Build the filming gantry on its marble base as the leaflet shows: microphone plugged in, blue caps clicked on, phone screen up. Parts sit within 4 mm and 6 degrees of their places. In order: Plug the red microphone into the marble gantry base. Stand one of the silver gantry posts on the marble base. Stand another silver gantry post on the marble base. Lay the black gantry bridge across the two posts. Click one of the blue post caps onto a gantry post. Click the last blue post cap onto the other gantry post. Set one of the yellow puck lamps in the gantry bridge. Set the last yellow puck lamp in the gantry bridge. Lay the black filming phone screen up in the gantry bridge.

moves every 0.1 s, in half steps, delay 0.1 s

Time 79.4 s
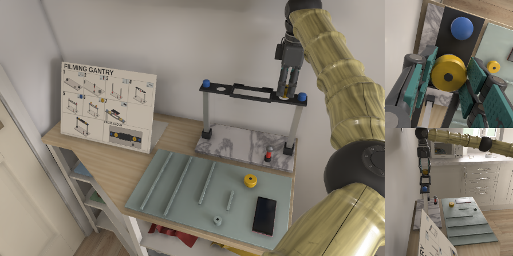C541 R565619430500600499466499406039e556582312

R498510499
R500508500
R500508500
R500508500
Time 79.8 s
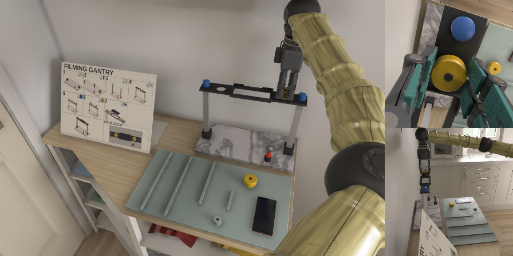C541 R565622430500600499466499406039e557583312

R498510499
R498510499
hold
R500500500
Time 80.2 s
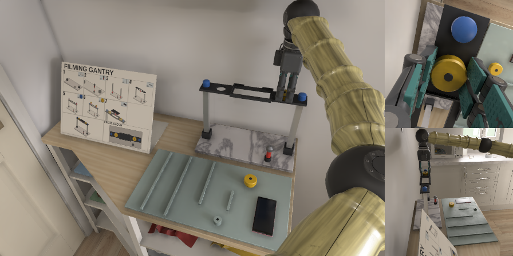C541 R565624430500600500466500406039e557584312

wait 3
R498500499500500500517
hold
hold
R500498500
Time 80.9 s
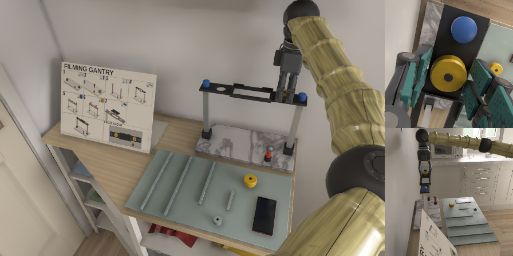C541 R565624430500600500466500406057e557584312

R500490500
R498474499
R490466483
R475470455e536494454
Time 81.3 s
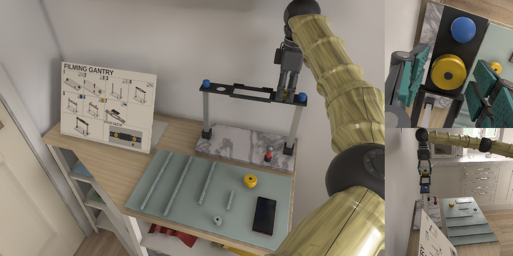C541 R565622430500600499466499406057e557583312

R464488429
R458506418500500500500
R455528421
R453550429
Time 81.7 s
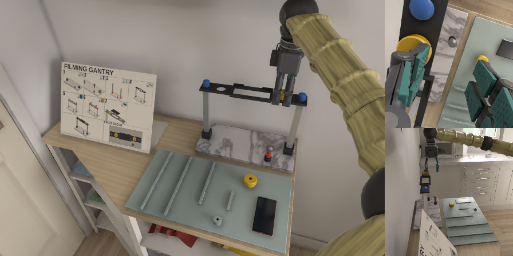C541 R558618417501600500466501406056e567582299

R459570442
R464584455e528544464
R468592463e523550470
R469592466e520552478
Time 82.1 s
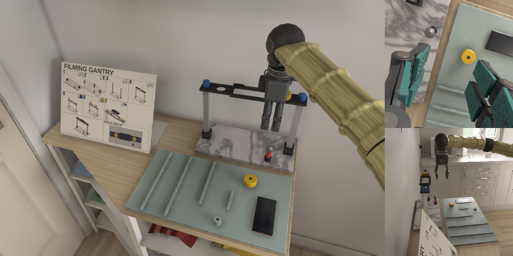C541 R549632404501600500467501406056e575589288

R468588467
R468590467
R469590470
R474582474
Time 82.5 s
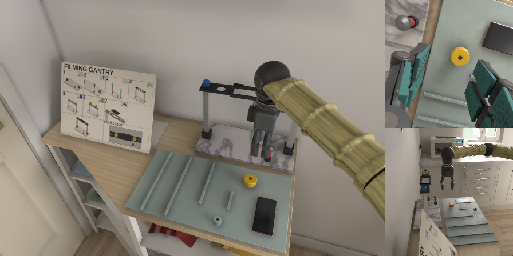C541 R542652397501600500467500406056e579598283

R477568478
R483548484e506530492
R490526492
R496512498
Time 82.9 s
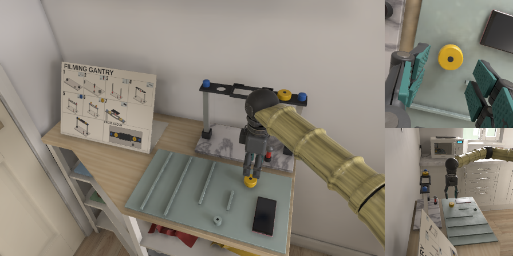C541 R537667392501600500467500406056e580605281

hold
R498500499500498500500
hold
hold
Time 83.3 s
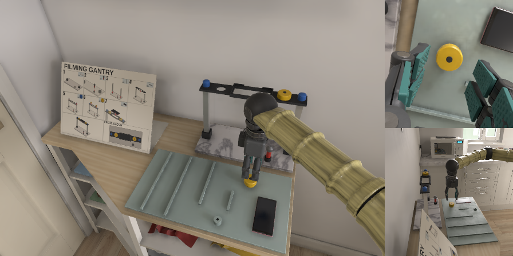C541 R537668392500600500467500406056e580606280

hold
R500516500
R500534500
R500546500
